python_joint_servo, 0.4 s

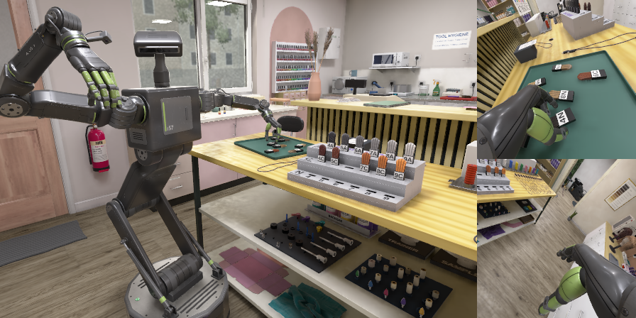R joints 55 108 -8 114 110 -93 20, 287 -422 352, 0 0 -100, 100 0 0, 96, tips 15 -12 123, 21 106 124, 4 106 125, -13 107 122, -28 104 102. L joints 93 122 -104 76 132 -68 -54, 173 647 37, 0 -30 -95, -100 2 0, 28, tips 15 -17 125, 15 -77 126, 7 -44 74, -10 -40 66, -22 -39 60. Torso joints 392. Base. Camera 1020 -844 421, -57 77 -28, 81 59 -2
right.servo_j([0.956, 1.888, -0.135, 1.985, 1.924, -1.617, 0.353])
right.gripper.move(0.096)
right.move_thumb(0.015, -0.012, 0.123)
right.move_index(0.021, 0.106, 0.124)
right.move_middle(0.004, 0.106, 0.125)
right.move_ring(-0.013, 0.107, 0.122)
right.move_little(-0.028, 0.104, 0.102)
left.servo_j([1.622, 2.133, -1.815, 1.320, 2.306, -1.179, -0.943])
left.gripper.move(0.028)
left.move_thumb(0.015, -0.017, 0.125)
left.move_index(0.015, -0.077, 0.126)
left.move_middle(0.007, -0.044, 0.074)
left.move_ring(-0.010, -0.040, 0.066)
left.move_little(-0.022, -0.039, 0.060)
torso.move(0.392)
base.move(0.000, 0.000, 0.000)

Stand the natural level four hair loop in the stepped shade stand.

right.servo_j([0.957, 1.888, -0.136, 1.985, 1.925, -1.618, 0.352])
left.servo_j([1.724, 1.977, -1.969, 0.977, 2.504, -1.459, -0.986])
left.move_thumb(0.016, -0.017, 0.124)
left.move_middle(0.007, -0.044, 0.073)
left.move_ring(-0.010, -0.039, 0.065)
left.move_little(-0.021, -0.039, 0.060)
